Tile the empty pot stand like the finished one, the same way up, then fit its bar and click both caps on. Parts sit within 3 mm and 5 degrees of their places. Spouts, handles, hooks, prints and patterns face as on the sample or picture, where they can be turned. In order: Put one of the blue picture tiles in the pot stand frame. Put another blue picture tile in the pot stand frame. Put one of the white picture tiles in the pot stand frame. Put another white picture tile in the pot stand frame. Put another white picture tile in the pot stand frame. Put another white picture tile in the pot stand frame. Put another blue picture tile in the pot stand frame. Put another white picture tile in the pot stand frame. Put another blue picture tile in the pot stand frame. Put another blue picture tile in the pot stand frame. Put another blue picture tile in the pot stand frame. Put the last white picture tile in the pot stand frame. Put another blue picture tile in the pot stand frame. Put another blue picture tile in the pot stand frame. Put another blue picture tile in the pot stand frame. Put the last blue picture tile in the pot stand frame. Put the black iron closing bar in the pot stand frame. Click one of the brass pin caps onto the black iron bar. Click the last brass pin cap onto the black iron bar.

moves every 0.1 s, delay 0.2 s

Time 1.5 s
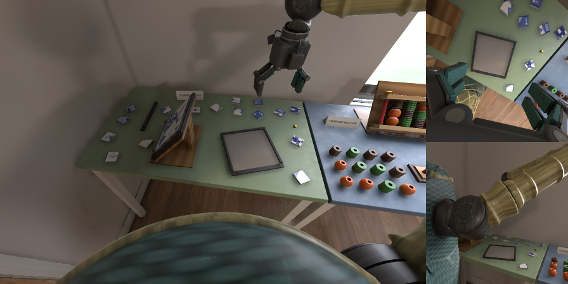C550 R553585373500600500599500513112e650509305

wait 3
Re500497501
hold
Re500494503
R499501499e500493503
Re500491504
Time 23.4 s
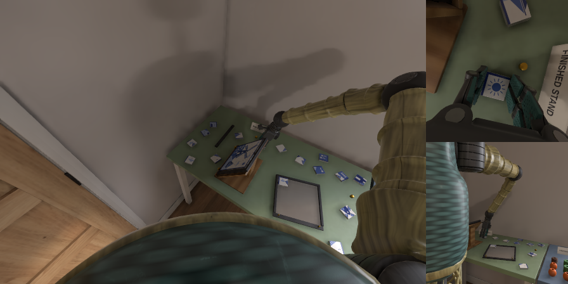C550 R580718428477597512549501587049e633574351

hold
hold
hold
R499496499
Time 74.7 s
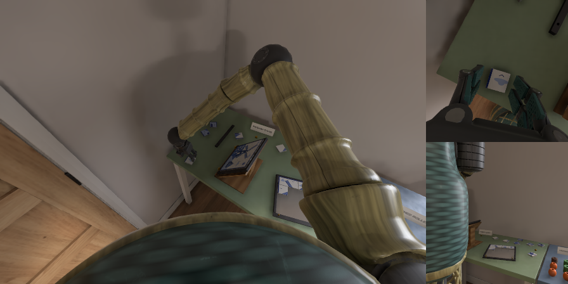C550 R469710400510597523592500461063e544567376

R507515504500501498500
R505519503
R502517501500501500482
R501510499
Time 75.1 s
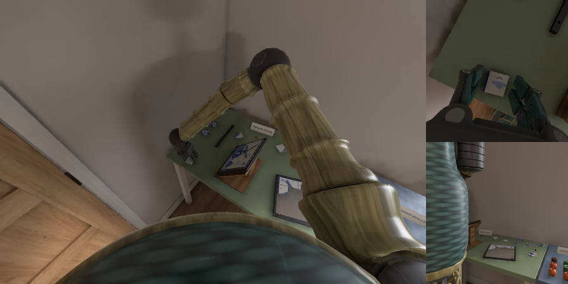C550 R471715401512597523592499460063e543571376

hold
hold
hold
R500500500500500500493
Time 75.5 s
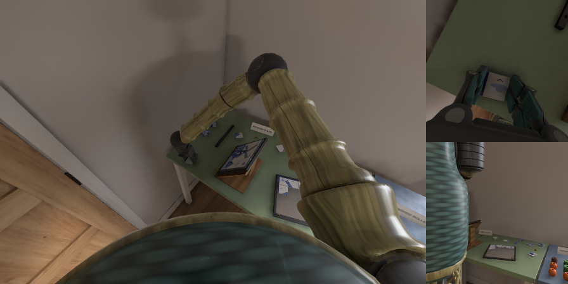C550 R471718401512597523591499459049e543573376

R500500500500500500504
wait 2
R500497500
R501492500
R502481499500501500500
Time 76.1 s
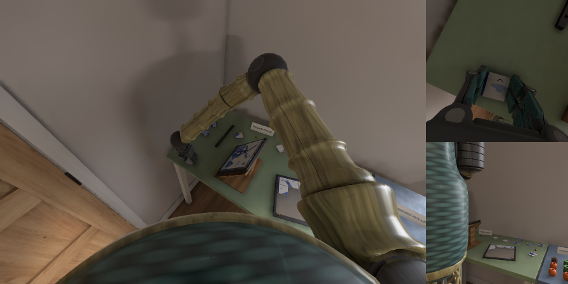C550 R471718401512597523591499459049e543573376

R504471498500503499500
R509460496500507499500
R516453493500511500500
R524448491500516500500
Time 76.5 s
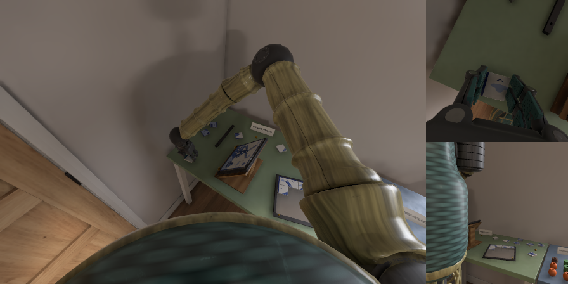C550 R473706400513596523589498454049e546563375

R530448488499521500500
R535449486499524500500
R539451485499527499500
R541452484499529499500
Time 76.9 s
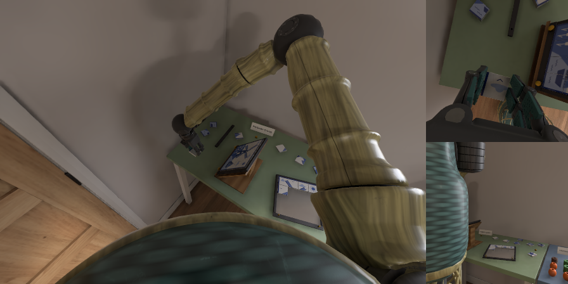C550 R485684395518597519572500431049e560545372

R542454483499529499500
R545457483500529499500
R548462482500530499500
R552468480499531500500
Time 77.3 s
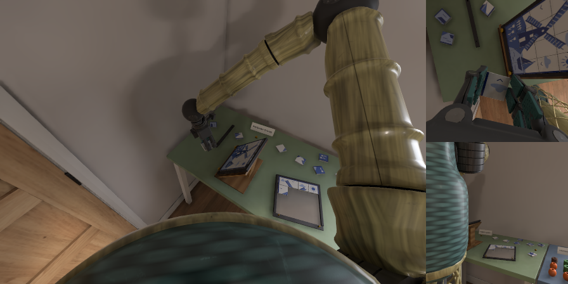C550 R501666389524597511543500410049e573533368

R555476479499530500500
R558484478499530499500
R559491477499530499500e556494474
R560499477499530499500
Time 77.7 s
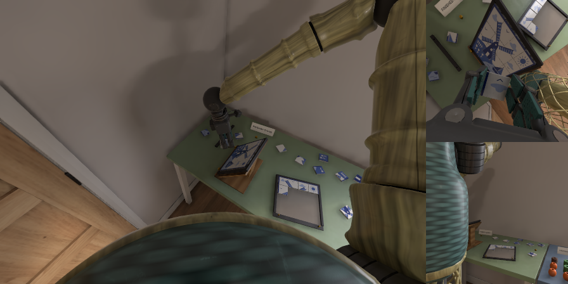C550 R523654380525597500500500400049e594522358

R561505477500530499500
R561512478500530499500
R559517478500529499500
R557524478499529499500
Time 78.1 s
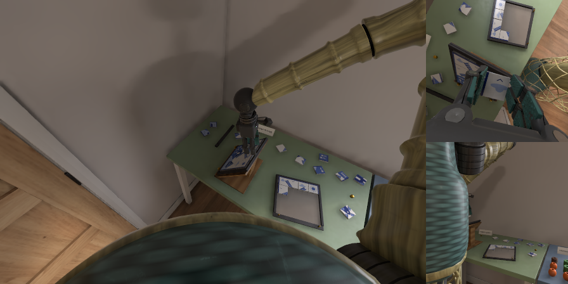C550 R552655368522597488452500412049e623522343

R556528478499529499500
R555531479500529499500
R554533479501529499500e549528464
R553533479500528499500e546530462
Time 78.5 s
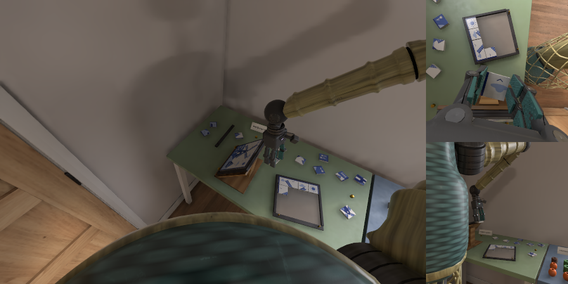C550 R575667359515596478420499441049e644530329

R553534479500528500500e543529459
R553534479500528499500e541529456
R552534478500528499500
R551536479501527499500
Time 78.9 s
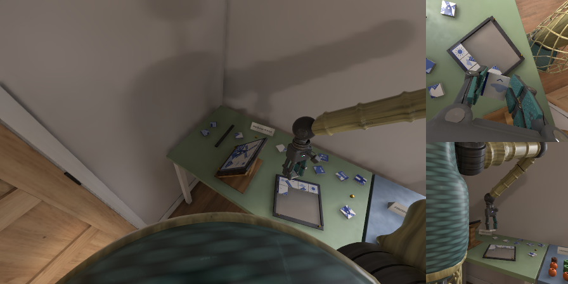C550 R598682349505596474402499479049e664543311

R548536481501525499500
R542536483500521499500
R534534486500517499500
R522529491500512499500
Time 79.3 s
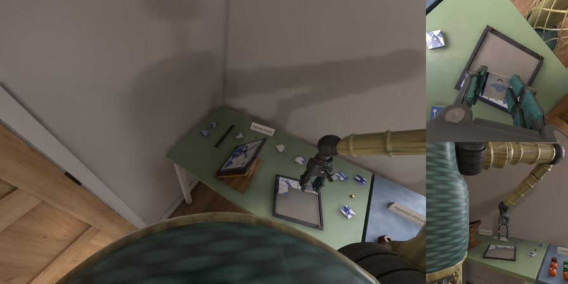C550 R617698341495596474401499516049e676558291

R512522495500507499500
R505514498
R500507500501501499500
hold
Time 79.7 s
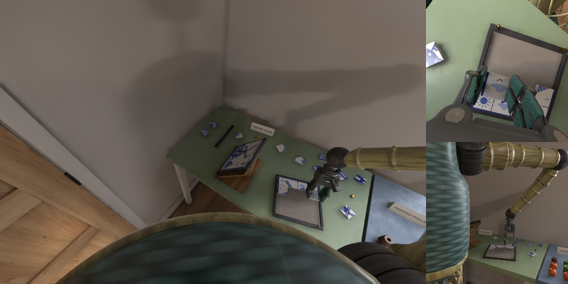C550 R624708338492596474404500529049e677564288

hold
hold
R499500499
R500500500
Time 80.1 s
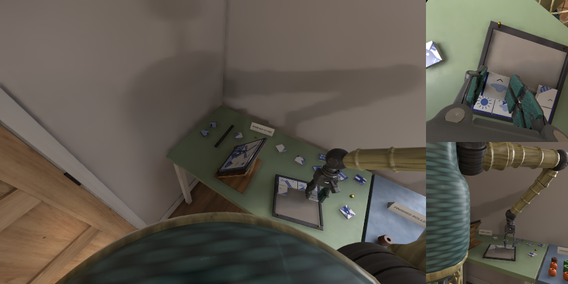C550 R624709338493597475404500529049e678564289

hold
hold
R501500500
hold
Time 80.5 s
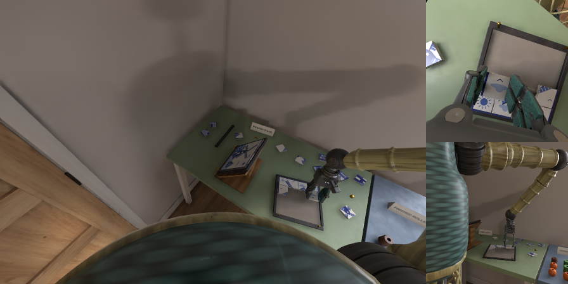C550 R625709338492597475404500529049e678564289

hold
hold
hold
hold
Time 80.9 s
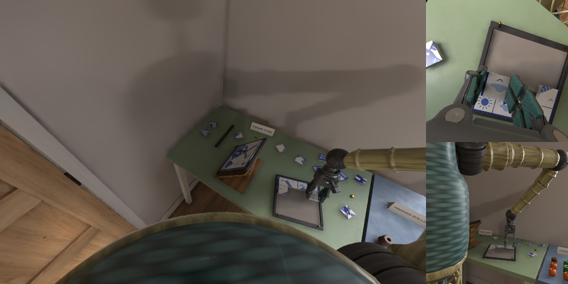C550 R624709338492597475404500529049e678564288

R500500500
hold
hold
hold
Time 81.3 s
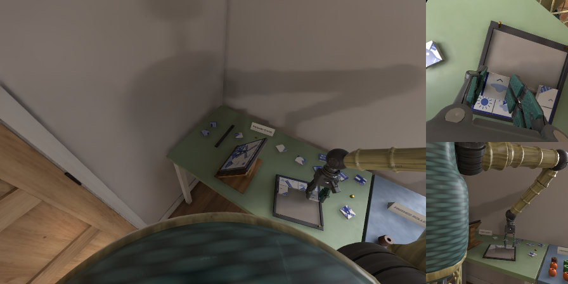C550 R625709338492597475404500529049e678564288

hold
hold
R498499499
hold
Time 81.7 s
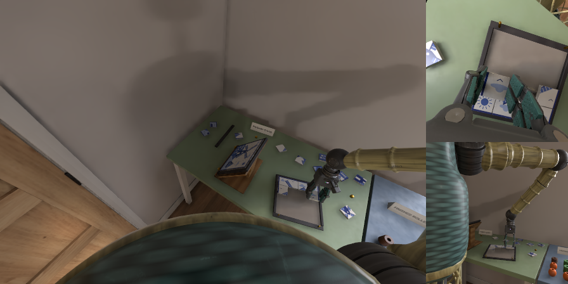C550 R625709339492597475404500529049e678564288

R498499500
hold
hold
hold
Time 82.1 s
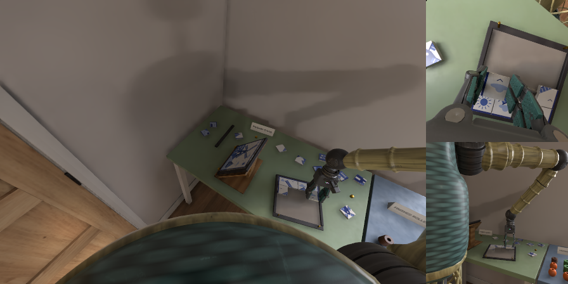C550 R624709338493597475404500529049e678564289

R497506498500500501500
R495512498
R497513499
R498509502
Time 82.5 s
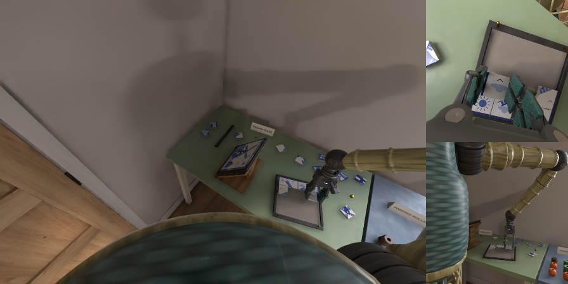C550 R623712338492596475404499529049e677565291

R499505503
R500503503
R500503502
R500502501500500500510
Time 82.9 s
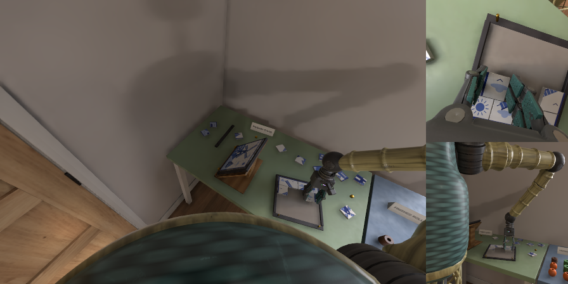C550 R623715339492596475404499529049e676566295

R500501500500500500507
hold
hold
R499499500500499499500
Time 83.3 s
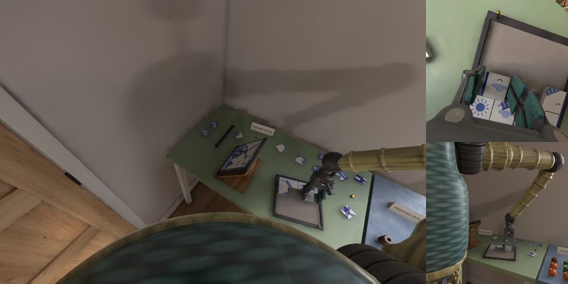C550 R624716339492596475404499529056e676566296

R498497501498497493500e489490522
R497495502497496486500
R497496504503497484500
R498498504509498486500
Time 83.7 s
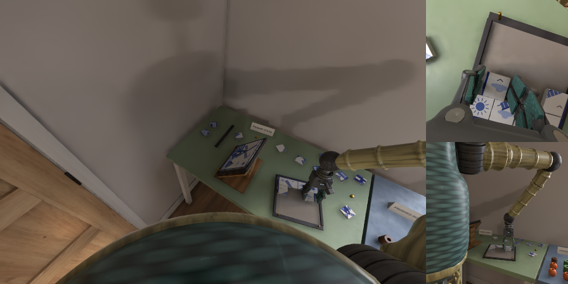C550 R623715340502596473404509526056e670562305

R504499499508499492500
R509499496
R511501497
R509501500
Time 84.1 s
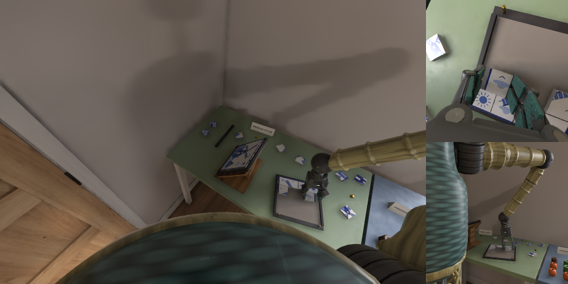C550 R625714340515597482405520526056e669558310

R505500499
R502499497
R501498498
hold
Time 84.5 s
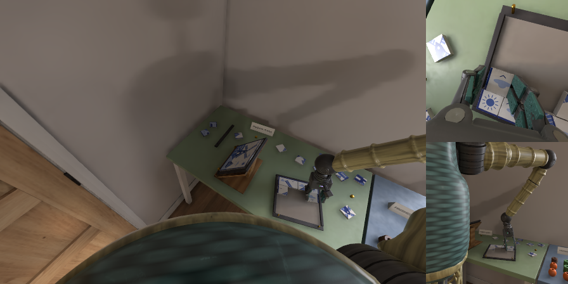C550 R627715339515597482405519525056e669558306

hold
R500500500
hold
hold
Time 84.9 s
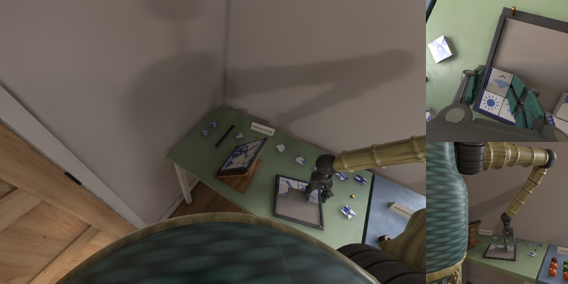C550 R628714339515597482405520525056e670558306

R497498500
R495497501e500501500
R497495501
R500493499
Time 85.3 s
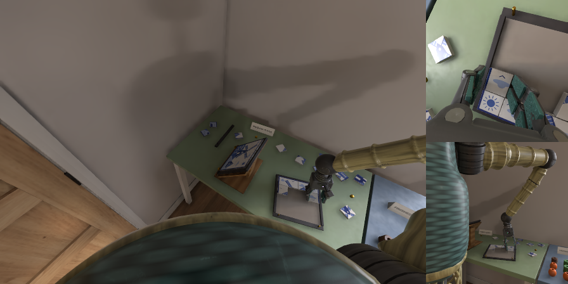C550 R628714339515597482405520525056e670558306

R504487498500498500500
R508481496501496501507
R513480494502493502500e504477482
R517482491502491502500e494465495
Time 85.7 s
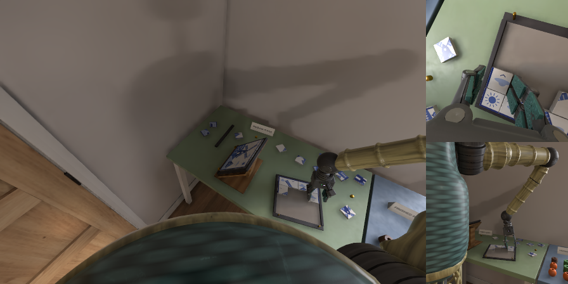C550 R629709339515597483404519523058e672555300

R520483492502490502500e486455505
R531485489503485503500e482451506
R542487484504479505500e485454498
R547495480504477507500e490468494
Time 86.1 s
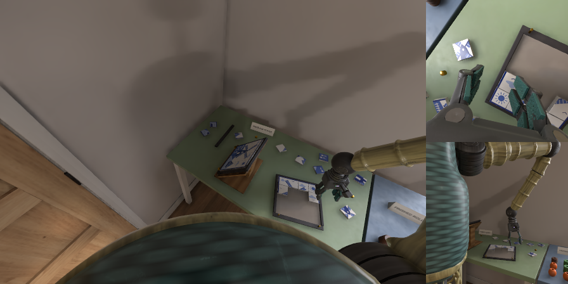C550 R639702334513599489401513507063e668538299

R547504480504477508500
R541511484503480506500
R533516489502484505500
R522518492501489503500
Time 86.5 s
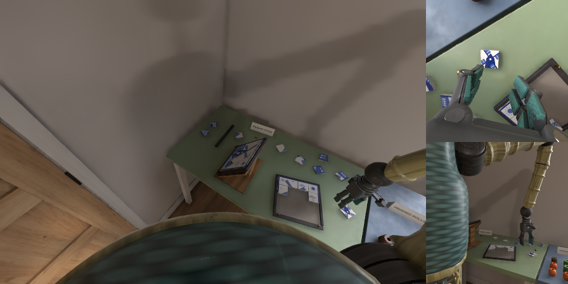C550 R658703327503600498403503475063e665529298

R513516494500493502500
R505512496
R501507499500499500500
R499502501
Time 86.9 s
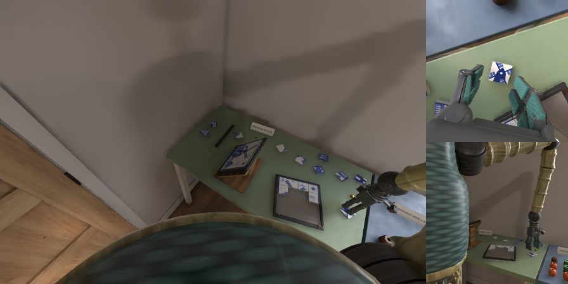C550 R664710324499600499407499464063e668534295

hold
hold
hold
hold
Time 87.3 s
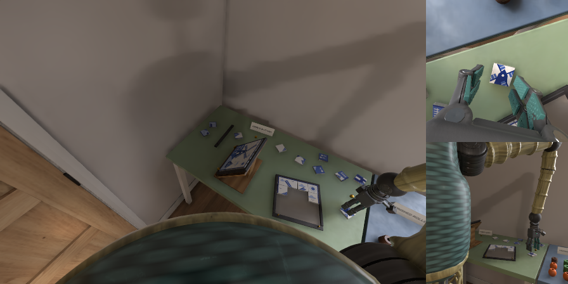C550 R663711324499600499407499464063e667535296

hold
R497500500
R496500500
R496500499
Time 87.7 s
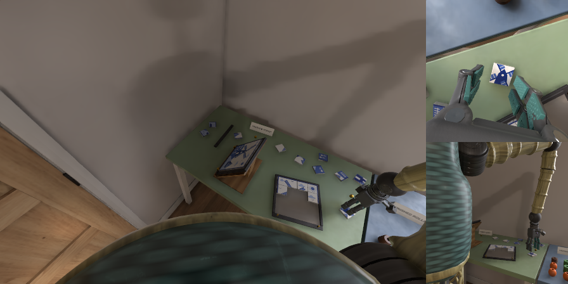C550 R662711324499600499407499464063e665535296

hold
hold
hold
hold
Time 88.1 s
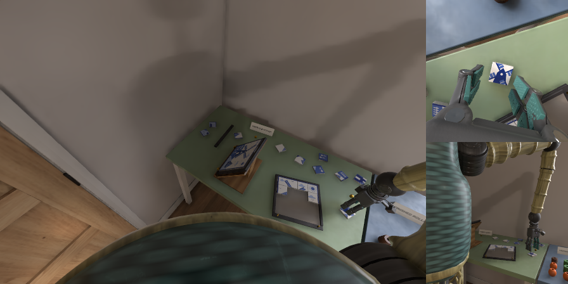C550 R662711324499600499407499464063e666535297

hold
hold
R500501500
hold
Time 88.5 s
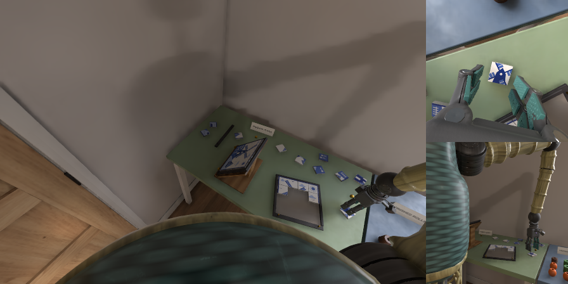C550 R664711324499600499407499464063e669536296

R501501500
R502500500
R502499500
R500499500
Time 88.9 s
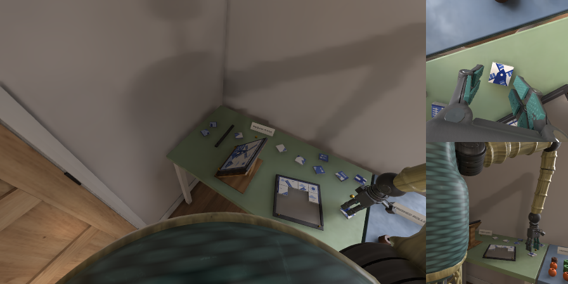C550 R664712324499600499407499464063e669536295

hold
hold
R494506498500497500500
R491514496500495500500
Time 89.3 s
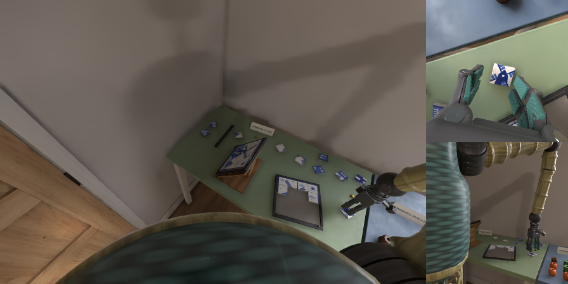C550 R664712324499600499407499464063e668536295

R493519496500496500500
R497517498500498500481
R498511498
hold
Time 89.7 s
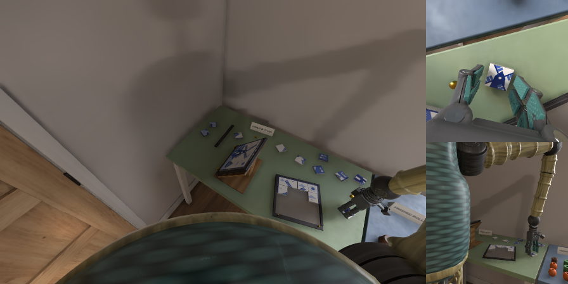C550 R662718323499600499409498459059e670543296

R498501499
hold
R499501499500500500493
R500501499500500500504
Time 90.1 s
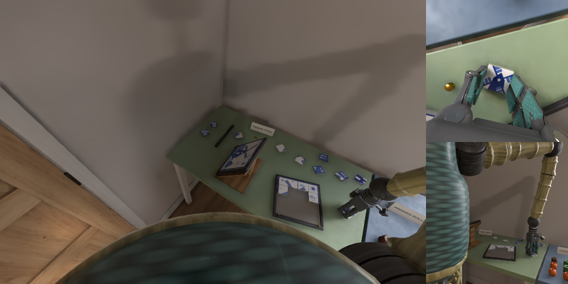C550 R662719323499600499409499458049e671544296

hold
R500498499
R500493499
R498483501500498500500
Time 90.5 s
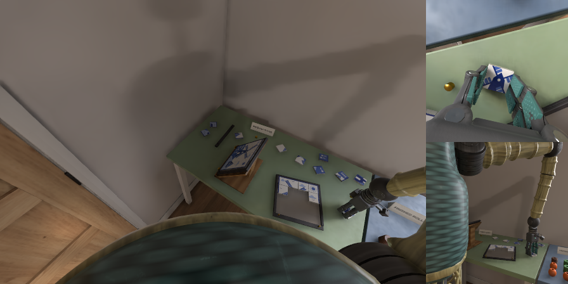C550 R663719323499600499409499458049e671544296

R494473502500495499500
R488466503500489499500
R482465504500482499500
R475471506499474500500e488477504
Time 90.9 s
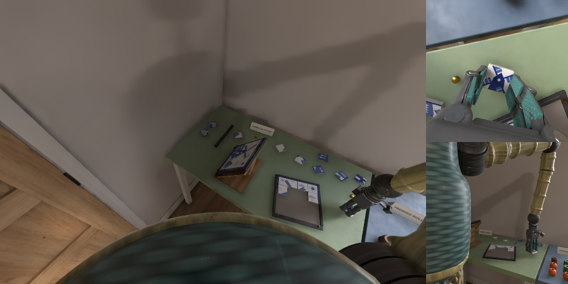C550 R659709324499600499413499451049e663533299

R468480508499468500500e492487504
R466490509500465499500
R466497509500463499500e494504513
R466501510499462500500e492506519
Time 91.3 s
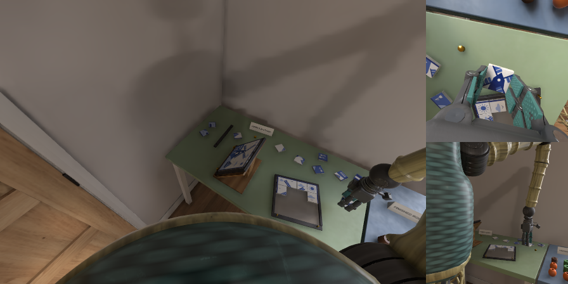C550 R647700327500600499443499418049e656523303

R467503509499462501500e486505527
R469503510500462501500e482503530
R471503510500462501500e479501531
R472502510500462501500e476499532
